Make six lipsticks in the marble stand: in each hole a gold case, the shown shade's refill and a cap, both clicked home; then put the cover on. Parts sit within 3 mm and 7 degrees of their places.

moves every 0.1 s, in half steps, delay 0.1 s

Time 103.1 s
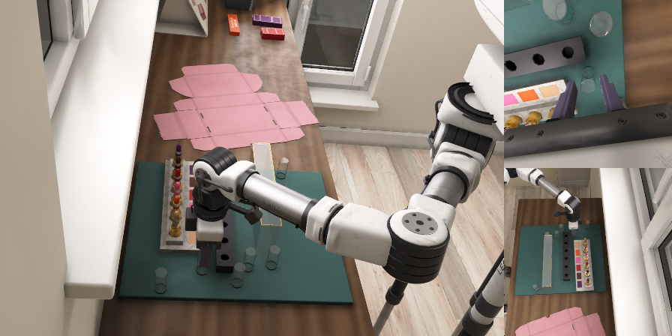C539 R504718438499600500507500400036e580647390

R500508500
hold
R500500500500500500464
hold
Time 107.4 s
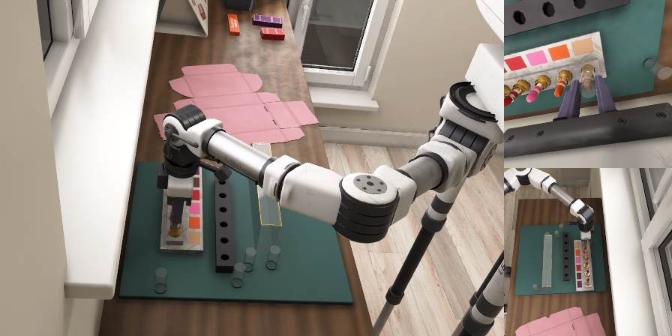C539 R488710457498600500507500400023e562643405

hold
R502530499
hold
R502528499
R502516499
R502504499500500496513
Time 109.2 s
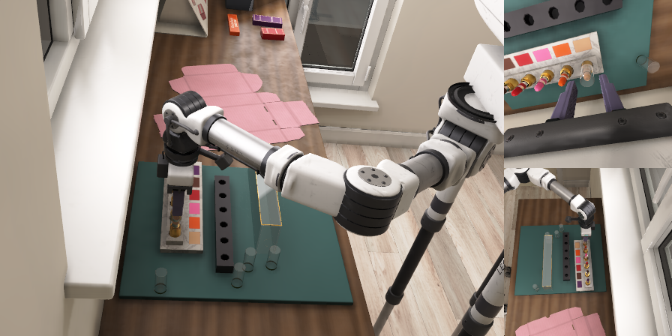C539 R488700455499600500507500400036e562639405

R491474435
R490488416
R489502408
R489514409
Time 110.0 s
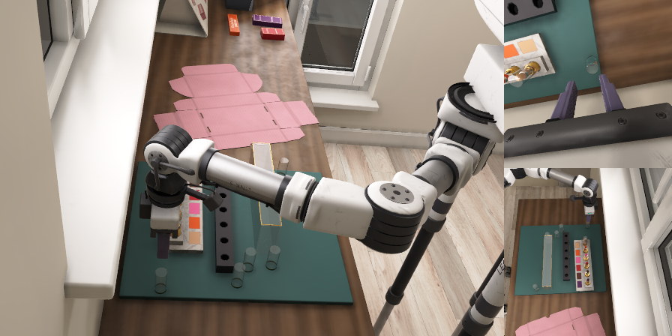C539 R484702425499600500507500400036e570640398

R500546494
R499530498
R500514500
hold
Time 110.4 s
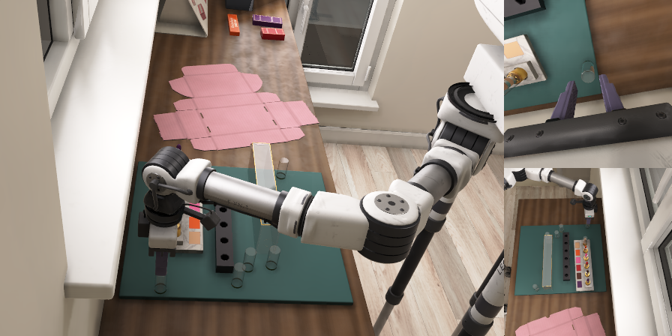C539 R484710424499600500507500400036e570645397

R500500500
hold
R500502500
R500510500
R500522500
R500532500
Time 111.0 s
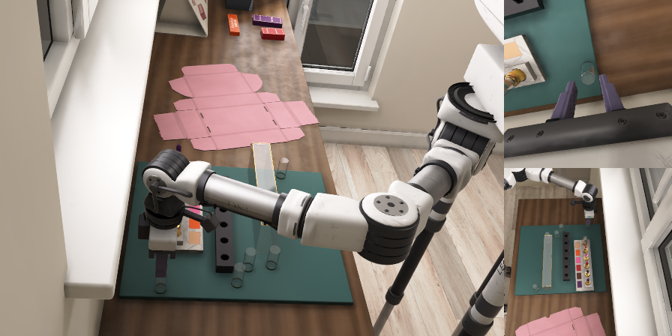C539 R484712424499600500507500400036e570645397

R502534499
R502530499
R500524500
R498516501
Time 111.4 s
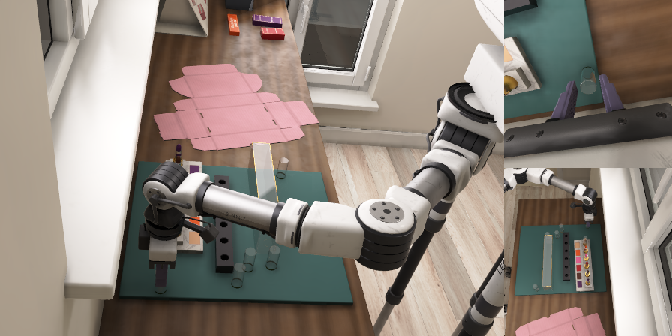C539 R484719424499600500507500400036e570649397

R500508500
hold
R500502500500500500464
hold
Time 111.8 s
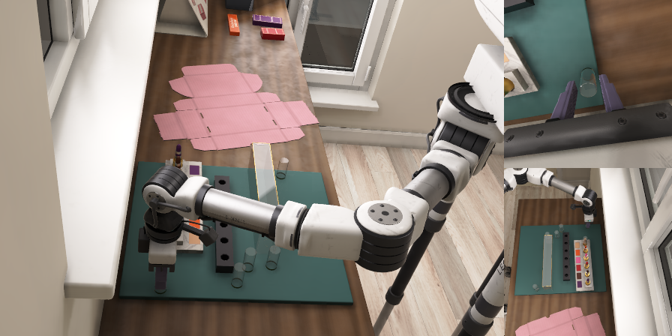C539 R484720424499600500507500400036e570650397

hold
hold
hold
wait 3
R500486500
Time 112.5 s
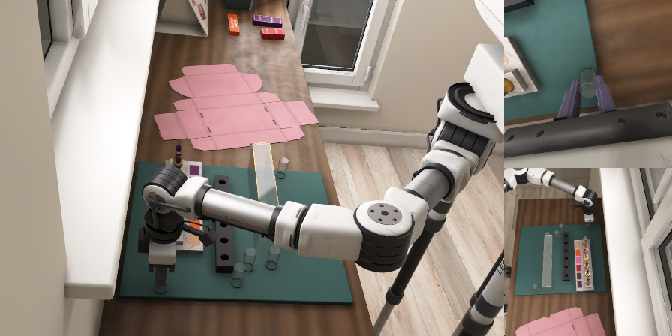C539 R484720424499600500507500400023e570650397

R500470500
R502448506
R501430513
R502424525e498470505
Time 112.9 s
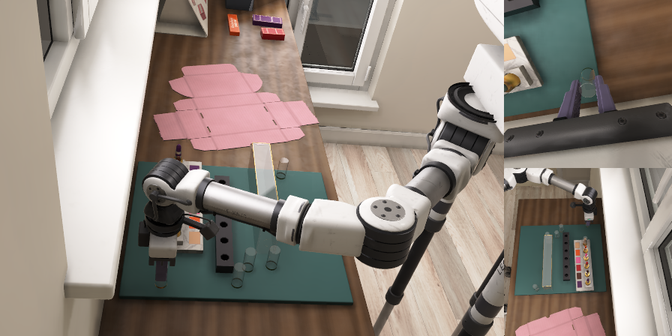C539 R484714424499600500507500400023e570647397

R502430538
R505440554
R504446569
R505458587
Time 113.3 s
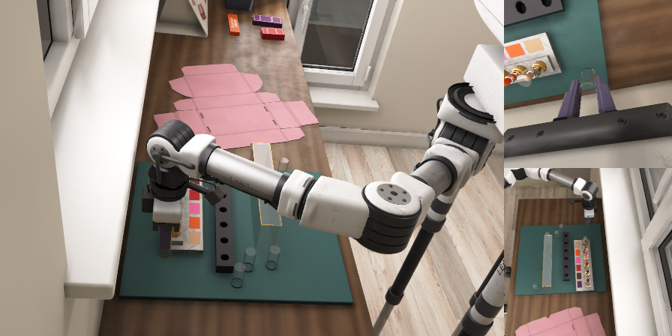C539 R484699432499600500507500400023e569640399

R506470595
R506482601
R506490601
R506500590
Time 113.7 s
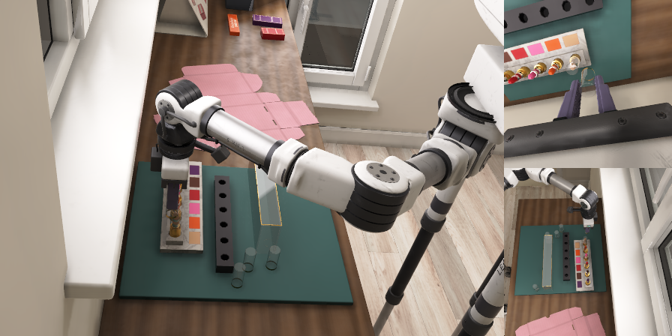C539 R486692452499600499507500400023e563636405

R504506574
R503516544
R500520517
R500514504
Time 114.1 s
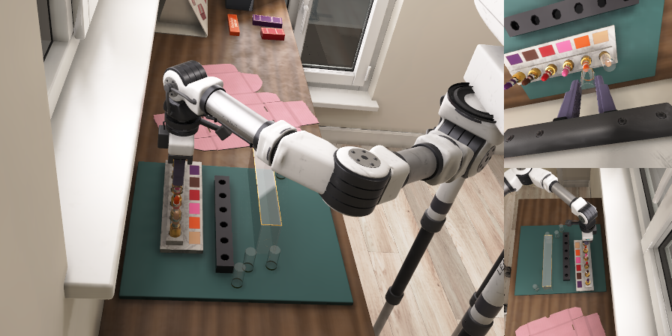C539 R487693467499600499507499400023e557636412

hold
hold
hold
R499512498
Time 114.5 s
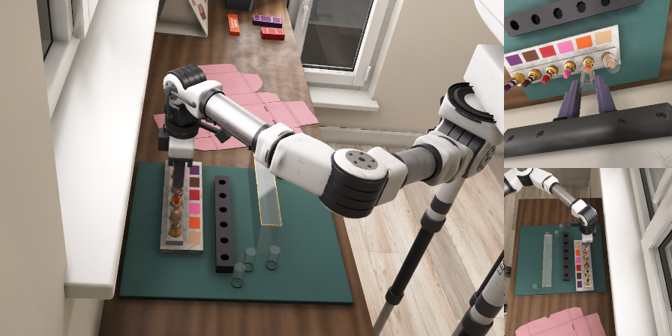C539 R487695468499600500507500400023e557637412

R499526498
R499538498
R499544498
R500540500
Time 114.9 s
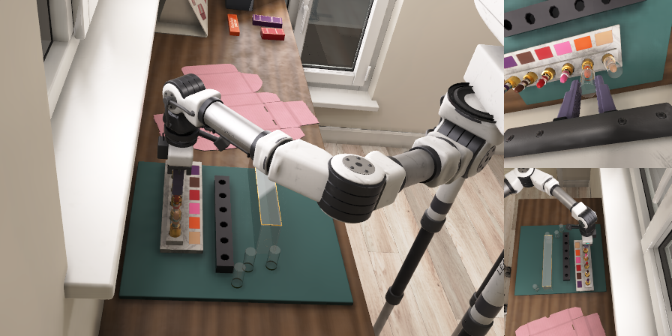C539 R486701468499600500507500400023e557639411

R500532500
R500522500
R500514500
R500512500
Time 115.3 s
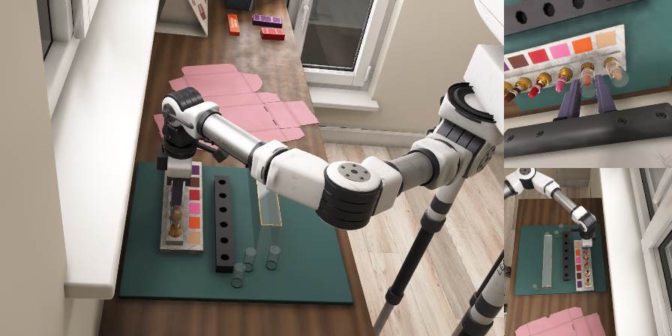C539 R486707468499600500507500400023e556642411

R500514500
R500518500
R500522500
R500530500
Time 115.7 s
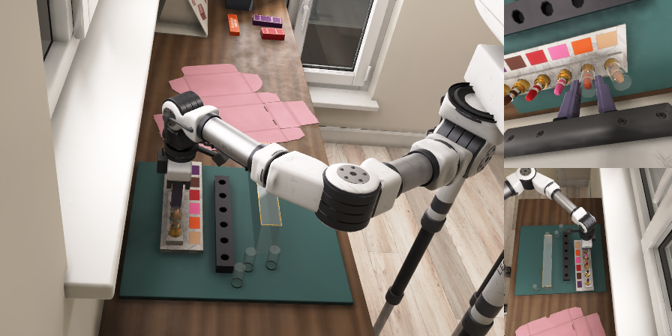C539 R486709468499600500507500400023e556644411

R500536500
R500536500
hold
hold
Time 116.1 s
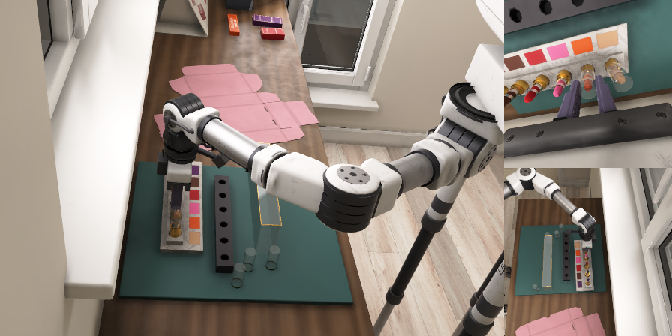C539 R486710468498600500507500400023e556644411

R502516499
R502504499501500497513
R502502499
hold
hold
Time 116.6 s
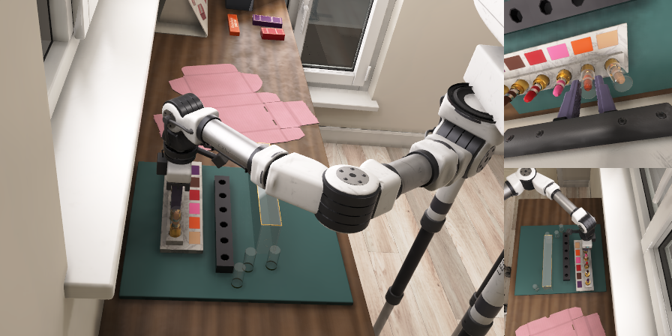C539 R486710468499600500507500400025e556644411

R500496500
R500486500
R500472500
R502452499500496500500
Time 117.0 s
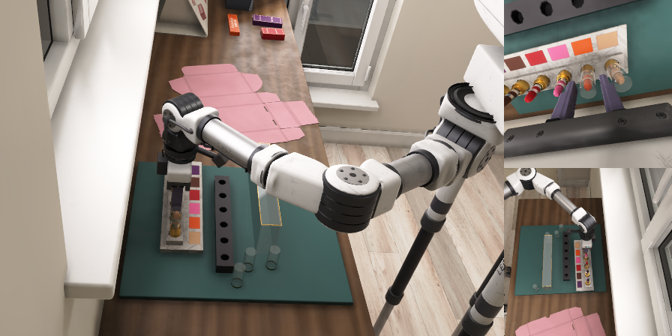C539 R486709468499600500507500400036e557644411

R506434498500488500500
R520432492500478500500
R537442485500470500500
R555464476500464500500
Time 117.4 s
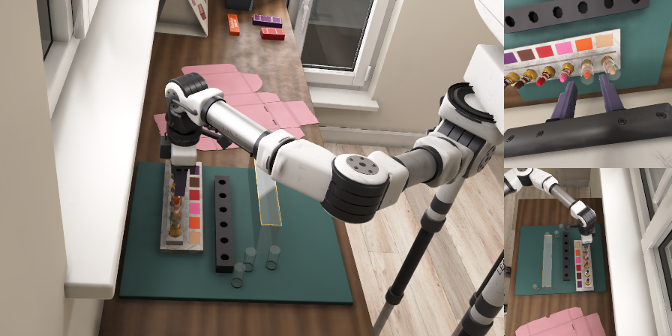C539 R488697467499600500516500401036e559637410

R567484473500462500500
R572496469500462500500
R573502468500464500500
R573506468499464498500
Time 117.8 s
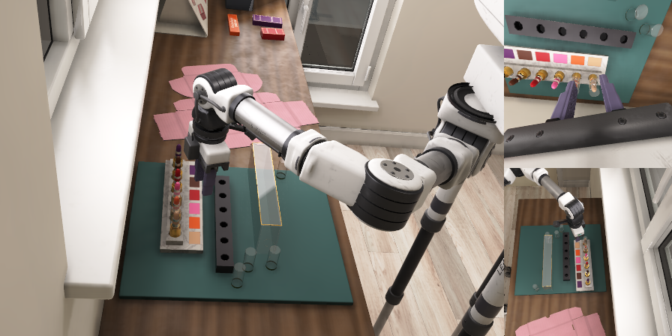C539 R502692461498600500542500409036e569632401

R574506470501464497500
R572508471502464499500
R572512469500462500500
R572518469500462500500
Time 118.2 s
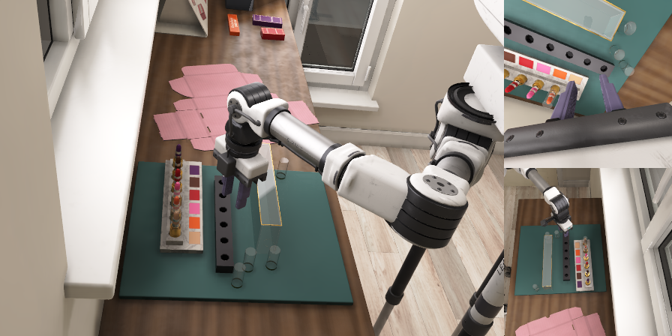C539 R518693455499600500565501424036e583630392

R570524470500464500500
R566532471499464498500
R559540474501464497500
R546546481502468499500
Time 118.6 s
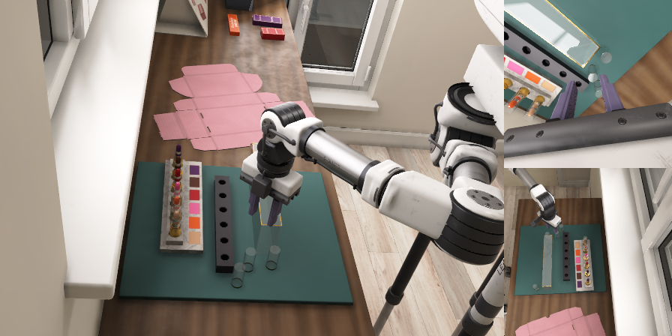C539 R531697449498600499582501442036e597629385

R531550485500472500500
R517544493500482500500
R506534498500492500500
R502518499
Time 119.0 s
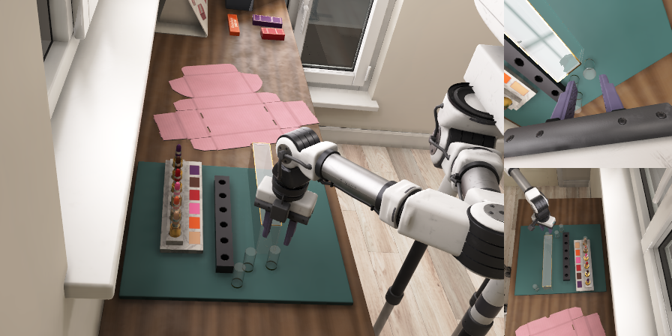C539 R540708445499600500593501463036e603633383

hold
hold
hold
R499510498
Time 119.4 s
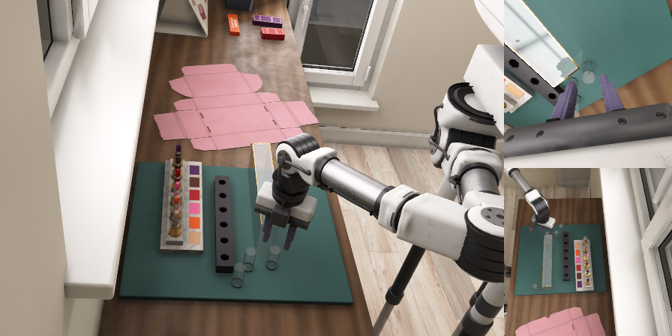C539 R541710445499600500593501464036e603634383

R502522499
R502532499
R500534500
R500530500
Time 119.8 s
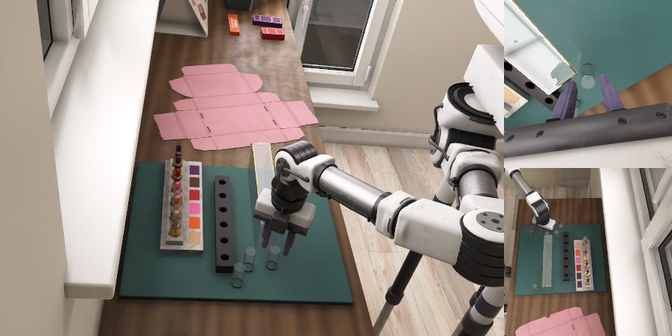C539 R541715445499600500593501464036e603636382

R500524500
R500516500
R500508500
hold
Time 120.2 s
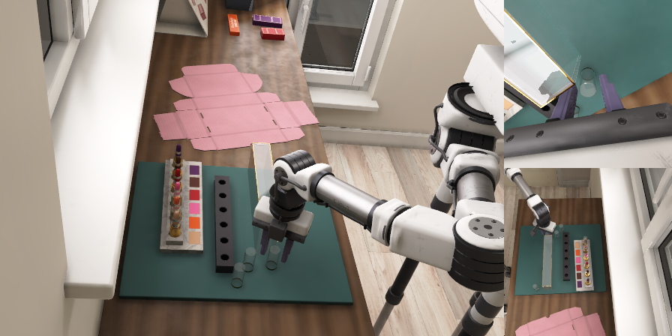C539 R541720445499600500593501464036e602638382

hold
R500500500500500500464
hold
hold
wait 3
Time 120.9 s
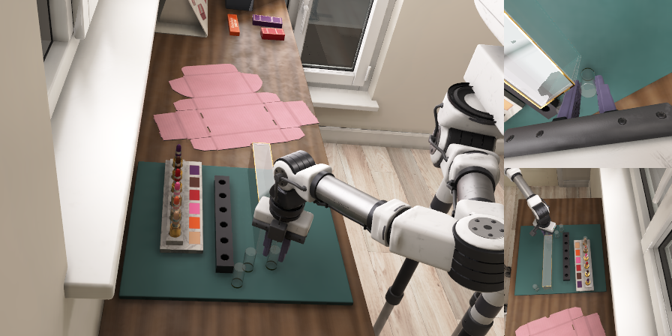C539 R541720445499600500593501464023e601639382

hold
hold
R500488500
R498474501500502500500
R498450501500510500500
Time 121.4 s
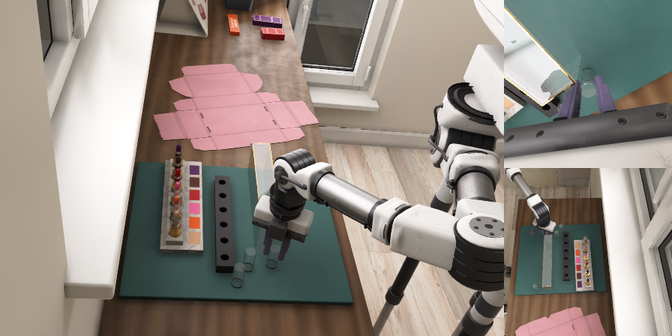C539 R541718445499600500593501464023e602638382

R497432503500518500500
R491420506499528498500
R485418510499534498500
R473426517500534500500
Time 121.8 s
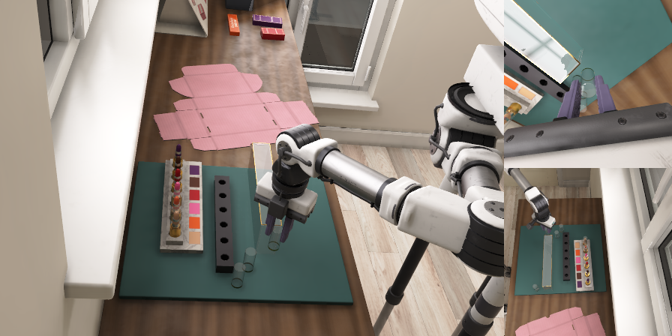C539 R539703446499600499586500449023e603631383

R462440524500532500500
R448460532500530500500
R438480540500532500500
R429492544500534500500
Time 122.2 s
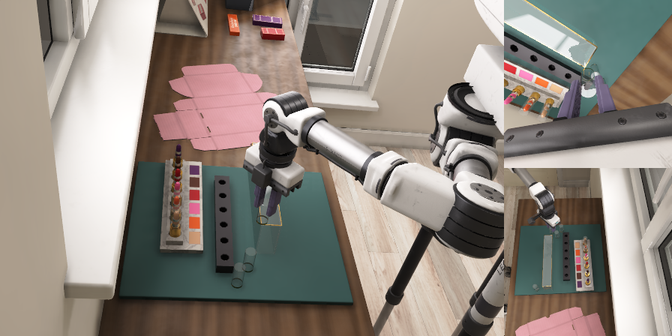C539 R530692452499600500572500430023e595627387

R426498547500534500500
R424500548500536500500
R424500548500536500500
R424500546501536502500
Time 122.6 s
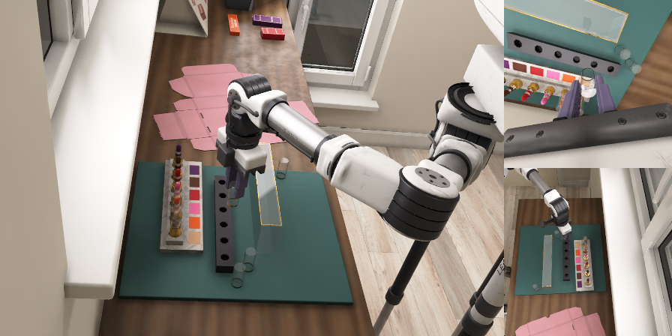C539 R516691460500600500553500415023e578629395

R424502546501536502500
R424502548499536503500
R424502548498534501500
R429506544500532500500
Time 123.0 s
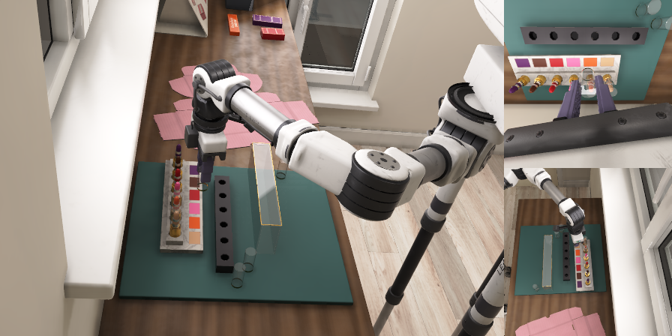C539 R500692471499600500528500404023e563632406

R438508538501530502500
R458512525501520502500
R481516512
R494512502500502500500
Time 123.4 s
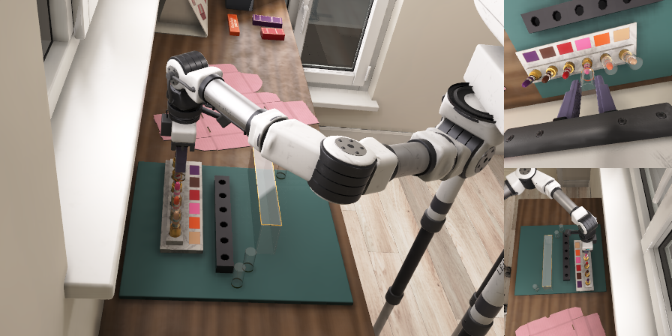C539 R486694479499600500508500400023e553635417

R498504501
hold
hold
R501510502
R501524502
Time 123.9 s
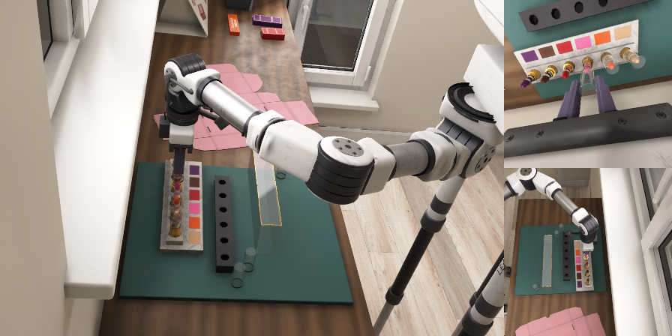C539 R486695479499600500507500400023e552636418

R498538501
R498544501
R500540500
R500532500
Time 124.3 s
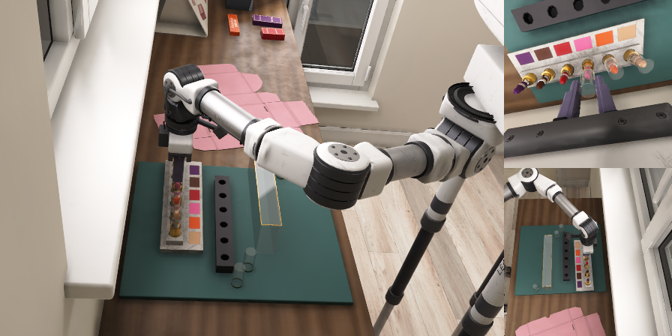C539 R486702479500600500507500400023e552639418

R499520498
R499514498
R500514500
R500514500
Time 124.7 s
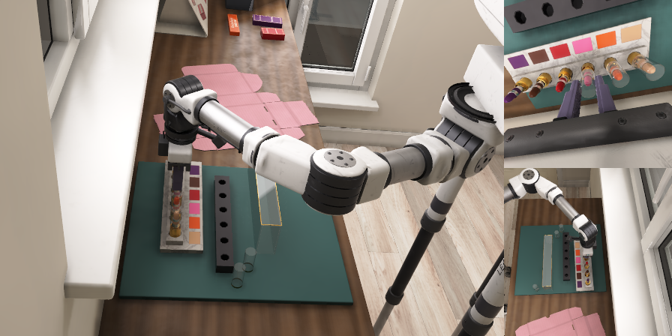C539 R486707479499600500507500400023e551642418

R500518500
R500520500
R500528500
R500534500500500500500
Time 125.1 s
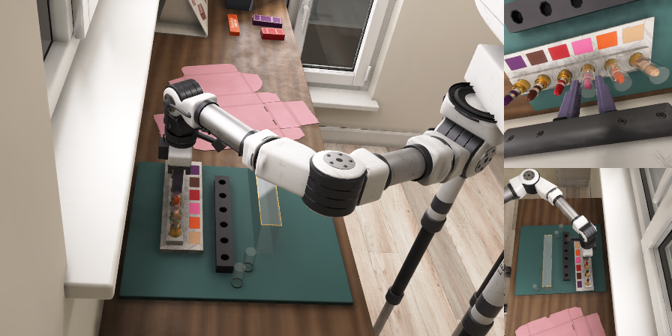C539 R486709479499600500507500400023e551643418

R500534500
hold
hold
R499518498
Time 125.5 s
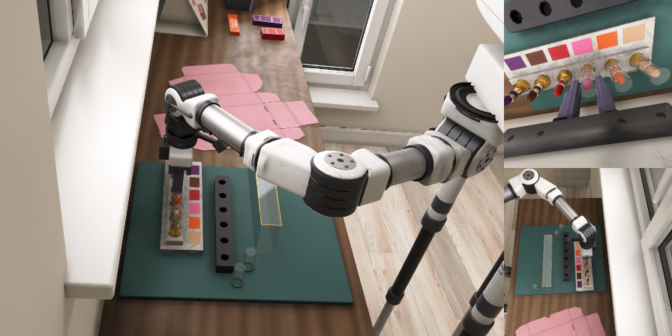C539 R486710479498600500507500400023e551643418

R500504500499500498513
R500502500
R500502500
R500500500
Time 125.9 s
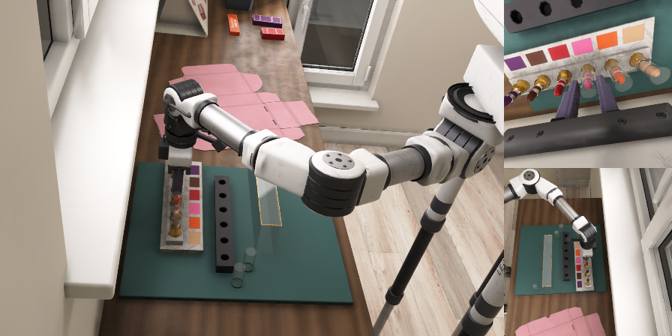C539 R486710479499600500507500400034e551643418

R500496500
R500488500
R499476498
R499460498
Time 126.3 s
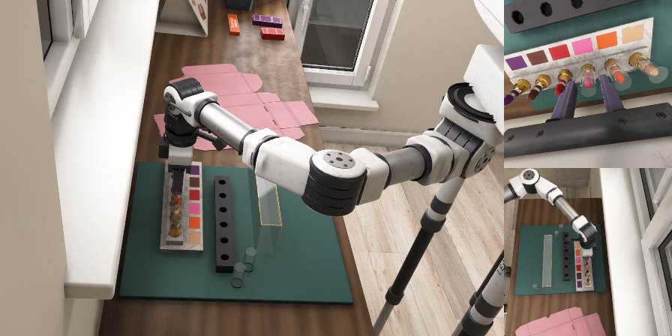C539 R486708479499600500507500400036e551642418

R505450496
R518454480
R531466459500498500500
R546480438500496500500
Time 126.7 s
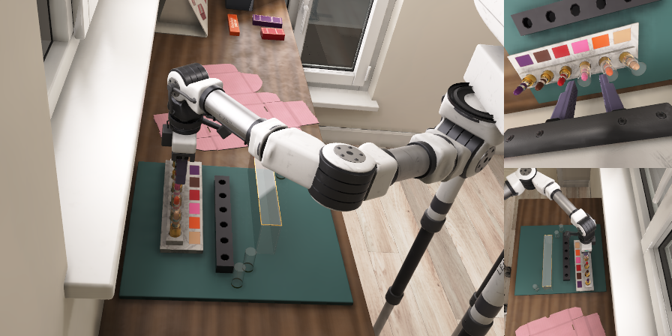C539 R487699478499600500507500400036e553637416

R556490426500496500500
R560496420500496500500
R560500420501496497500
R559500420501496497500
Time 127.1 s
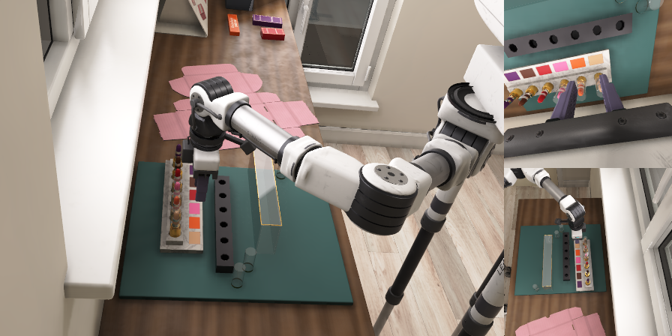C539 R500696460498600500510500401036e566635402

R559502422499496498500
R561504422500496500500
R559508422500496500500
R552520432499496498500
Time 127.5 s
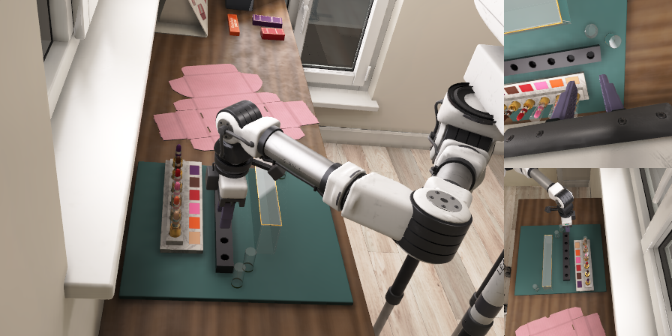C539 R513697443498600500513500401036e583635390

R542532444
R529546460499498498500
R519554473
R509546486
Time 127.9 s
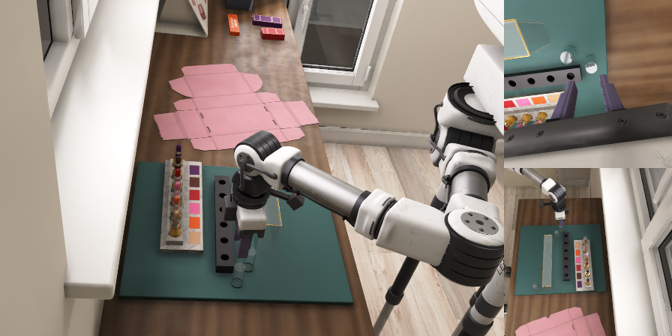C539 R521704432499600500515500401036e597638384

R502532495
R500516500
hold
hold
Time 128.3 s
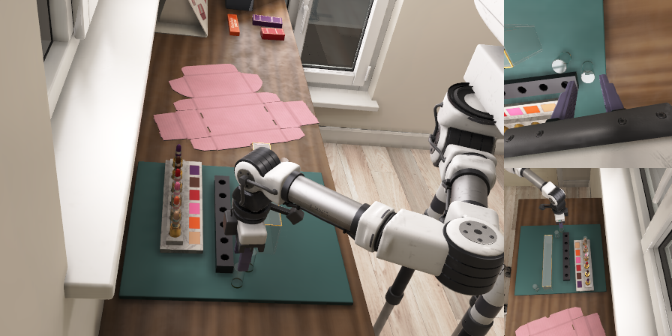C539 R522710431499600500515500401036e598641383

R500510500
R502522499
R502532499
R500534500
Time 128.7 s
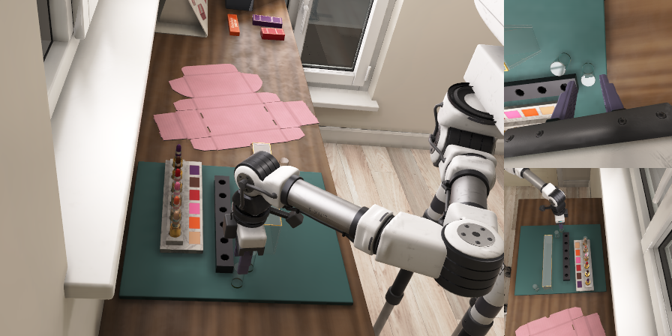C539 R522714431499600500515500401036e598643383

R500530500
R500524500
R500516500
R499508498
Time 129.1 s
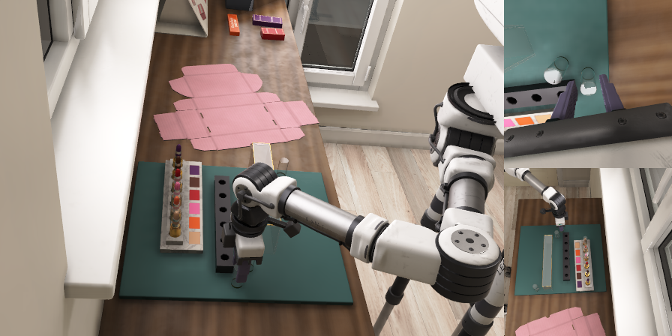C539 R522719431499600500515500401036e597646383

hold
R500500500
R500500500500500500464
hold
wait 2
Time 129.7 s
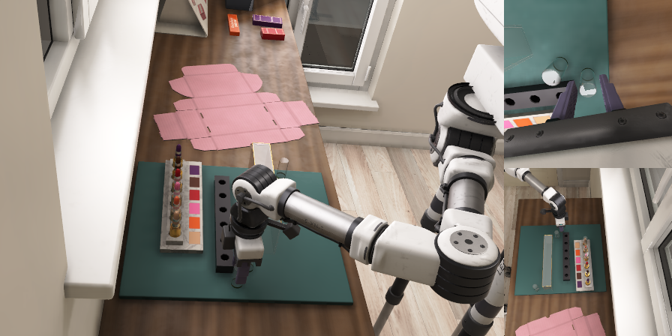C539 R522720431499600500515500401036e597646383

hold
hold
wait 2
R500488500
R501474502
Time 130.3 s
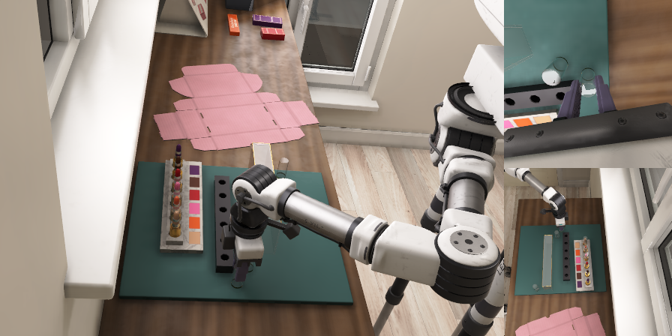C539 R522720431499600500515500401023e597646383

R499450507
R493432514
R483426526
R475430540500502500500
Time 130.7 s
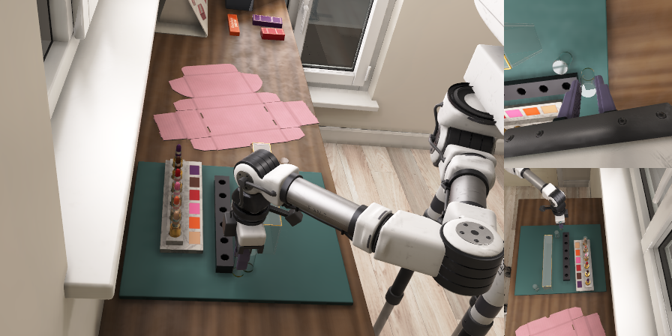C539 R522710433499600500515500401023e597641383

R468440554
R461450563500502500500
R454462572500504500500
R449472581
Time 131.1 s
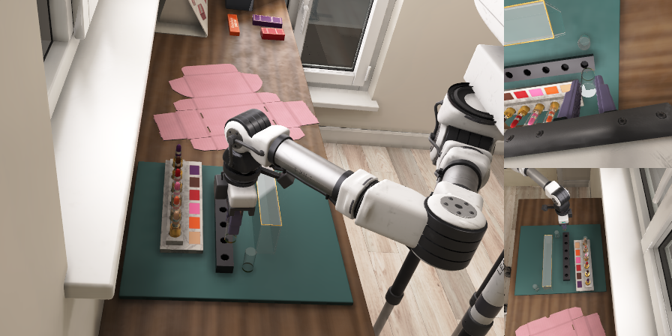C539 R515697443499600499514500401023e587634389

R446478584501504502500
R444484587501504502500
R445492589501504502500
R445498589500504500500
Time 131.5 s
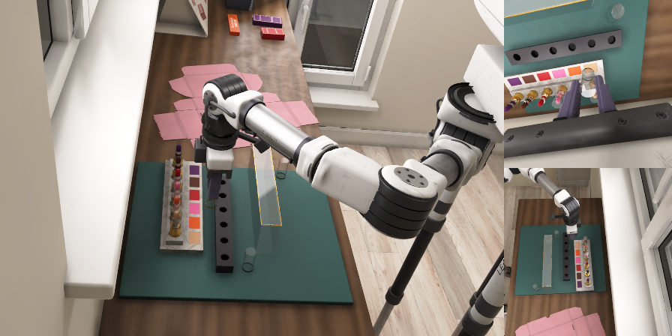C539 R503692461499600500511500401023e570632400

R445500589500504500500
R444502587501504502500
R450506578
R458510567501502502500
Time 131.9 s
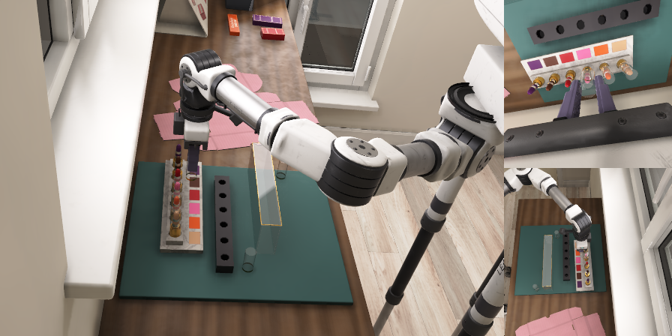C539 R491692480499600500508500400023e555633416

R472514543
R487516520500502500500
R494510507
hold
